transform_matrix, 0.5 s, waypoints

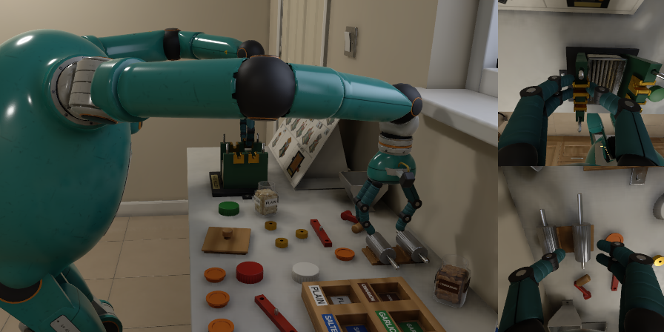R 525 -485 893, -1 0 -100, -94 34 1, 46, tips 0 -32 145, 12 31 147, -12 31 147. L 498 32 934, -1 0 -100, -37 -93 1, 16, tips 0 16 145, 12 -17 146, -12 -16 146. Base. Camera -103 -1102 1284, 45 84 -32, 89 -46 2
right matrix: -0.343 -0.939 -0.012 0.525 -0.939 0.343 0.002 -0.485 0.002 0.012 -1.000 0.893; gripper: 0.046; thumb: 0.000 -0.032 0.145; index: 0.012 0.031 0.147; middle: -0.012 0.031 0.147
left matrix: 0.930 -0.369 -0.012 0.498 -0.369 -0.930 -0.001 0.032 -0.010 0.006 -1.000 0.934; gripper: 0.016; thumb: 0.000 0.016 0.145; index: 0.012 -0.017 0.146; middle: -0.012 -0.016 0.146
base: 0.000 0.000 0.000

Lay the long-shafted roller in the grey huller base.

right gripper: 0.047; index: 0.012 0.032 0.147
left matrix: 0.929 -0.369 -0.011 0.498 -0.369 -0.930 -0.001 0.033 -0.010 0.005 -1.000 0.923; gripper: 0.001; thumb: 0.000 -0.010 0.131; index: 0.012 0.007 0.135; middle: -0.012 0.007 0.135
